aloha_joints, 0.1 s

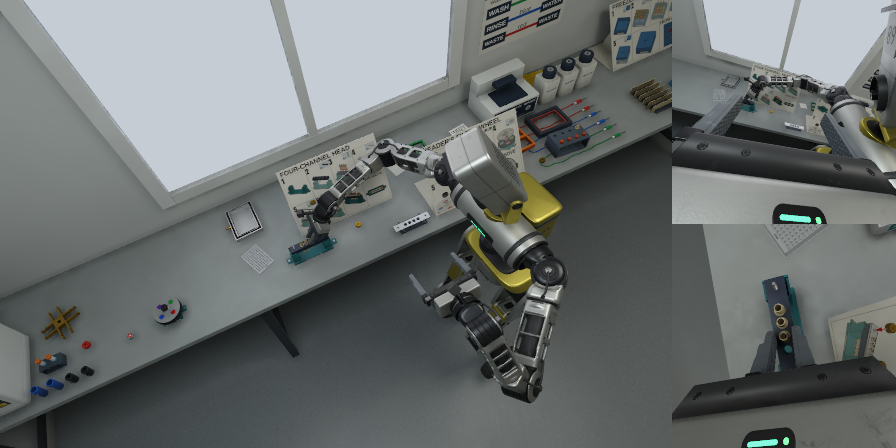R joints 35 66 -43 87 -120 55 22, 527 -454 94, 51 -4 -86, -8 -100 0, 23. L joints 72 38 -15 108 -56 82 -11, 346 97 559, -5 -97 -25, -100 5 3, 110. Torso joints 455. Base. Camera 679 524 1629, -15 -53 -83, -87 47 -15
[1.249, 0.659, -0.264, 1.891, -0.980, 1.428, -0.193, 1.00, 0.611, 1.160, -0.745, 1.516, -2.092, 0.953, 0.377, 0.21, 0.455, 0.000, 0.000, 0.000]

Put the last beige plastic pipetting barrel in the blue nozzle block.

[1.248, 0.660, -0.263, 1.892, -0.979, 1.428, -0.193, 1.00, 0.643, 1.187, -0.728, 1.561, -2.072, 1.011, 0.388, 0.21, 0.455, 0.000, 0.000, 0.000]
